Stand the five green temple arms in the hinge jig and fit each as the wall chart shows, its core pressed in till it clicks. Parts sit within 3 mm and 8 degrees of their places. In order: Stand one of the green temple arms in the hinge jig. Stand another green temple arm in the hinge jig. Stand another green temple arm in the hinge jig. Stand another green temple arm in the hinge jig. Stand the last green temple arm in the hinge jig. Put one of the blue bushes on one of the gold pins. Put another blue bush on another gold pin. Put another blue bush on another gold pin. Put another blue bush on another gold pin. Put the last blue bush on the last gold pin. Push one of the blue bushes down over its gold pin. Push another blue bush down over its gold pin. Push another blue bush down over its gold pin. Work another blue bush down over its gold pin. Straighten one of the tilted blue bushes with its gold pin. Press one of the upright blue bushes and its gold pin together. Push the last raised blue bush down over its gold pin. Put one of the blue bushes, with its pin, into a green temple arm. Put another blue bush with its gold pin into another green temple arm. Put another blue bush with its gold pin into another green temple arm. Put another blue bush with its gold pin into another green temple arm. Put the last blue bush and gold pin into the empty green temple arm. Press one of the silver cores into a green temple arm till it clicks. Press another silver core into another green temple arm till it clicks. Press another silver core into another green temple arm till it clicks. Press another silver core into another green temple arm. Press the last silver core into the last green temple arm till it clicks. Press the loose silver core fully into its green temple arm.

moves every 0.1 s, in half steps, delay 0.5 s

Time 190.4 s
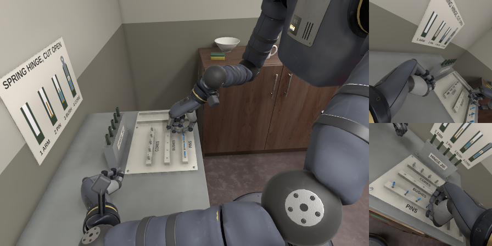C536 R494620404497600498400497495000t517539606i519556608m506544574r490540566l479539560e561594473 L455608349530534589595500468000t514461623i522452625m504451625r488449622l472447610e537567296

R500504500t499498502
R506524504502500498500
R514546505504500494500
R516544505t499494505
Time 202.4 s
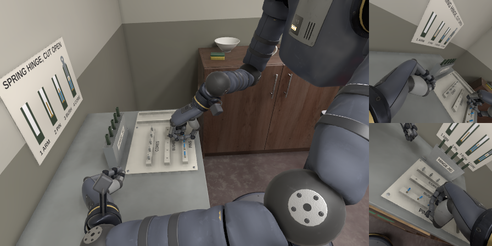C536 R495622395498600498400498494000t517538601i520551602m506544572r490540564l479540559e560595465 L455608349530534589595500468000t514461623i522452625m504451625r488449622l472447610e537567296

R500500500t500496503i498507503m500500501r500500501l500499501
R500498500t500495502i498509502m500500502
R500498500t500495502r500500501
R500496500r500500501
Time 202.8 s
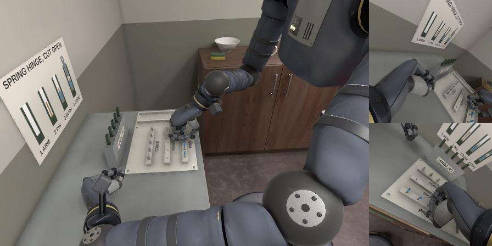C536 R495621395500600499400500494000t517539603i520551604m506544572r490540564l479540559e559595465 L455608349530534589595500468000t514461623i522452625m504451625r488449622l472447610e537567296

R500492500i500501500
R500486500
R502482498
R501482488
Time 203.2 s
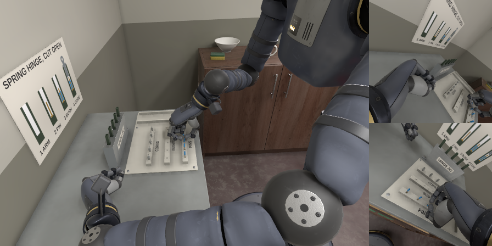C536 R495620395500600500400500494002t517535605i518559608m506544574r490540565l478539559e559595465 L455608349530534589595500468000t514461623i522452625m504451625r488449622l472447610e537567296

R503484480
R502490472
R502496468t500504500i500496500
R502500472t500505500i500495500
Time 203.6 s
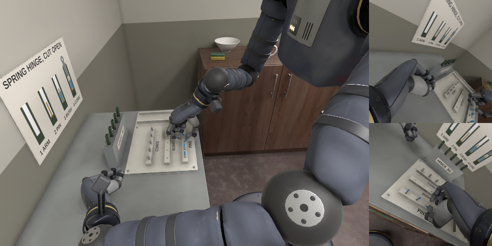C536 R495617395500600500400500494004t517533606i518561608m506544574r490540566l478539559e558595464 L455608349530534589595500468000t514461623i522452625m504451625r488449622l472447610e537567296

R501502480
R501502488i500495500
R502504496i500495500
Rt500502500
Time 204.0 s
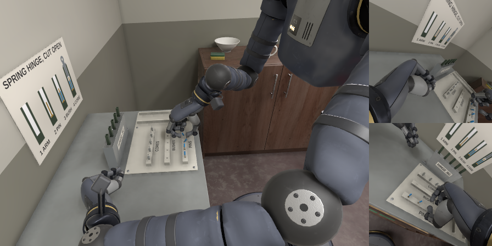C536 R496615391500600500400500494004t517533606i518560608m506544574r490540566l478539559e556596458 L455608349530534589595500468000t514461623i522452625m504451625r488449622l472447610e537567296

R500502500t500503500i500497499
Rt500504500
Rt500504500
Rt500500499r500500499
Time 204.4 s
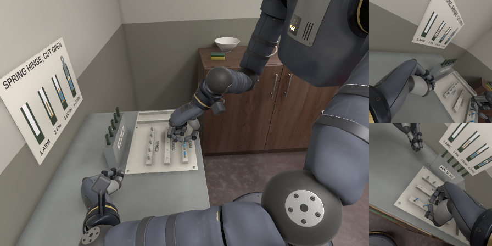C536 R496615387500600500400500494000t517538606i519554608m506544574r490540566l478539559e556596455 L455608349530534589595500468000t514461623i522452625m504451625r488449622l472447610e537567296

Ri500498499m500500499l501501499
hold
Rm500500499r500500499
Rm500500499
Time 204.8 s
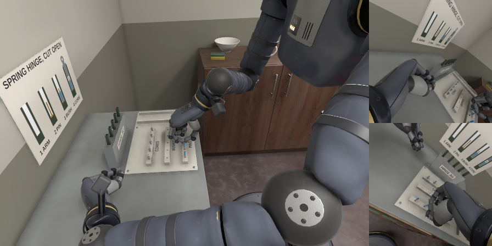C536 R496615387500600500400500494000t517540607i519552608m506544574r490540566l478539559e556596455 L455608349530534589595500468000t514461623i522452625m504451625r488449622l472447610e537567296

hold
R500502500
R500504500
R500508500
R500508502
R502508502
R500508500
R500506500
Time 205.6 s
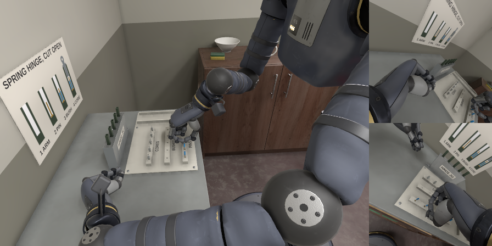C536 R496616386500600500400500494000t517539606i519552608m506544572r490540565l479540558e556596455 L455608349530534589595500468000t514461623i522452625m504451625r488449622l472447610e537567296

hold
hold
hold
hold
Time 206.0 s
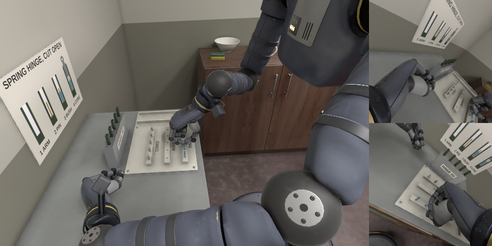C536 R496618387500600500400500494000t517539606i519551607m506544572r490540565l479540558e557596456 L455608349530534589595500468000t514461623i522452625m504451625r488449622l472447610e537567296

hold
R500506500
R500508502
R502510502
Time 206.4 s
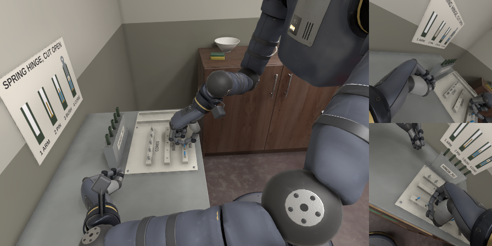C536 R496618387500600500400500494000t517539606i519551607m506544572r490540565l479540558e557596456 L455608349530534589595500468000t514461623i522452625m504451625r488449622l472447610e537567296

R502512502
hold
R500514502
hold
Li500498500
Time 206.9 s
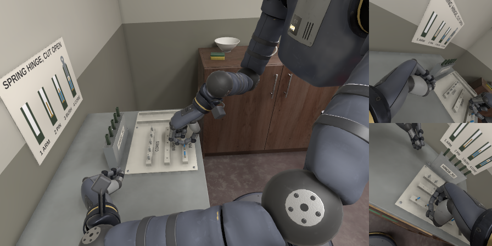C536 R496618387500600499400500494000t517539605i519551607m506544572r490540565l479540558e557596456 L455608349530534589595500468000t514461623i522452625m504451625r488449622l472447610e537567296

hold
hold
R502516504
R502518504
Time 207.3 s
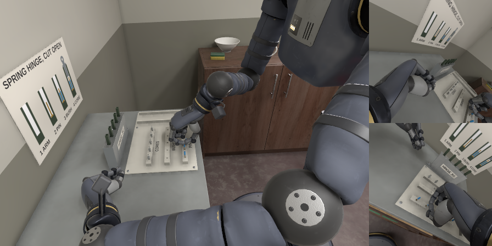C536 R496618386500600499400500494000t517539605i519551606m506544572r490540565l479540558e557596456 L455608349530534589595500468000t514461623i522452625m504451625r488449622l472447610e537567296

R502520504
R502522504
R502522504
R502524504t501501502
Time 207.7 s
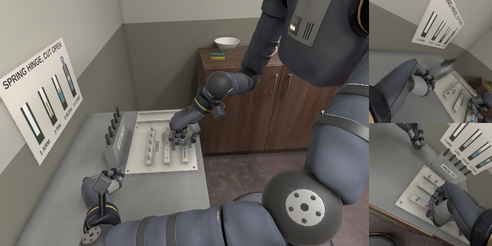C536 R496618386500600499400500494000t517540604i519551606m506544572r490540565l479540558e557596456 L455608349530534589595500468000t514461623i521452625m504451625r488449622l472447610e537567296

hold
hold
R502526504
R504530504 Li501497500
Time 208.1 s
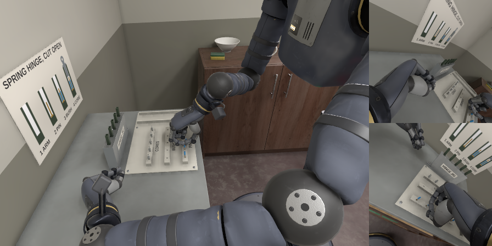C536 R496619386499600499400499494000t517539604i520551605m506544572r490540565l479540558e558596457 L455608349530534589595500468000t514461623i521452625m504451625r488449622l472447610e537567296

R504532506
R504534506
R504536506
R502536506e503500510
hold
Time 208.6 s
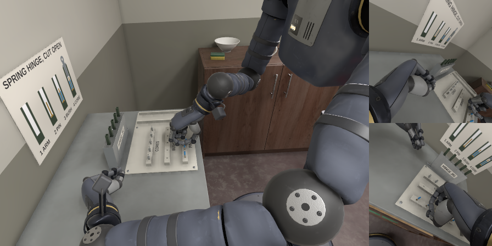C536 R496619386499600498400499494000t517540604i520551605m506544572r490540565l479540558e558596457 L455608349530534589595500468000t514461623i521452625m504451625r488449622l472447610e537567296

R502534506
hold
hold
R502536506
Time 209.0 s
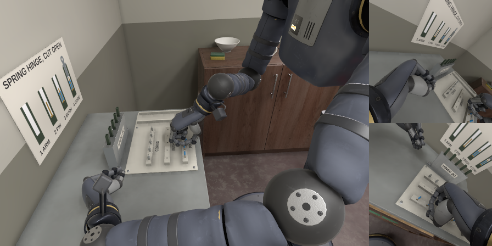C536 R496619386498600498400498494000t517540603i520551604m506544572r490540565l479540558e558596457 L455608349530534589595500468000t514461623i522452625m504451625r488449622l472447610e537567296

R502538508 Li500498500
R504540508
R504540508
R504542508
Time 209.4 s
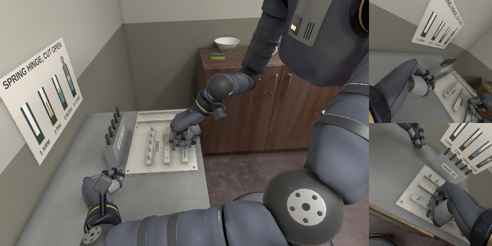C536 R496620386499600498400498494000t517540603i520551604m506544572r490540565l479540558e558596457 L455608349530534589595500468000t514461623i522452625m504451625r488449622l472447610e537567296

R504542508
R504542508
hold
hold
